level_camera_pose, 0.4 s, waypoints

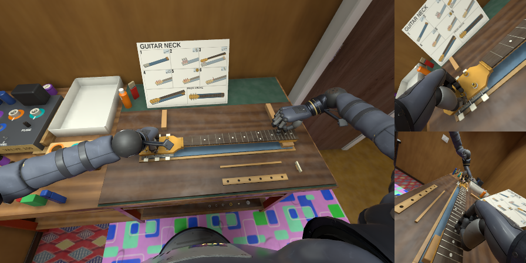R 327 562 403, -32 94 -12, -94 -33 -6, 0, tips 21 44 80, 18 41 121, 6 43 75, -10 40 66, -22 39 60. L -160 569 336, 0 100 0, -6 0 -100, 3, tips 15 -33 125, 16 -59 126, 6 -44 75, -10 -40 66, -22 -39 59. Base. Head -9 54. Camera 1493, 0 81 59, 100 0 0
R582640351468594488406467494000t500500500i500500500m500500500r500500500l500500500 L460642334500600500494500400003t500500500i500500500m500500500r500500500l500500500 B500500500 E500500

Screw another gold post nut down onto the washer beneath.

R581641351468594488406467494000i498502501l499500500 L460643334499600499440499420000t499496499i500501499
